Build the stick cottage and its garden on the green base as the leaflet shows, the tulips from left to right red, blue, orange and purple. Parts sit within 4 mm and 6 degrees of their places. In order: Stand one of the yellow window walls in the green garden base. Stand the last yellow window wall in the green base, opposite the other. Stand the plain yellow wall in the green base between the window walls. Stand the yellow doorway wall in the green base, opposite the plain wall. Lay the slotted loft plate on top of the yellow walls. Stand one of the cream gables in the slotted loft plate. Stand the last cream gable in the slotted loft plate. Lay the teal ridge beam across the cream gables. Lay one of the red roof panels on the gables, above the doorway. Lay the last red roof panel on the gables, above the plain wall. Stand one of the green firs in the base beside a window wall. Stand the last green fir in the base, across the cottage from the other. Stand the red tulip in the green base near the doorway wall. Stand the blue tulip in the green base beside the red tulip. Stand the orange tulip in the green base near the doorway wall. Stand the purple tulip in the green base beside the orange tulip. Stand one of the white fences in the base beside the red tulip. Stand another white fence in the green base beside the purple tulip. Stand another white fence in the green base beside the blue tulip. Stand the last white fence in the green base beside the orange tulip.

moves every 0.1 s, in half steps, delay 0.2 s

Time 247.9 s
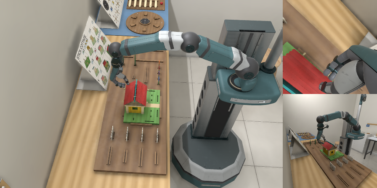C550 R486769492562579496422562506015t515532624i521561625m504562625e564694491

B439500497
B443500497
B451500497
B462500498
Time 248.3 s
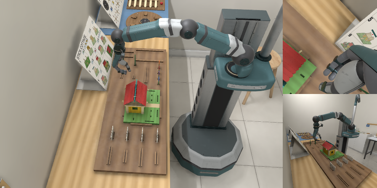C550 R488768521562579495422562506016t515531625i521562626m504562625e566694516

B476500499
hold
hold
hold
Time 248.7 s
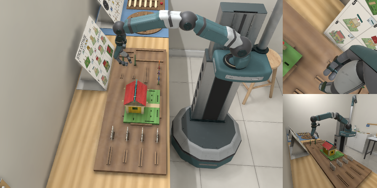C550 R489768536562579495422562507016t515531625i521562626m504562625e567694533

hold
hold
hold
hold
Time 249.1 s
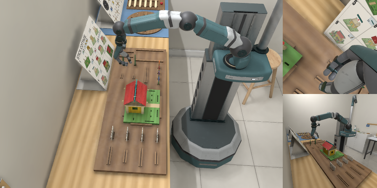C550 R489768536562579495422562507016t515531625i521562626m504562625e567694533

R501500503
R498504511501500506500
R495512521501498513500
R495518535502498518500
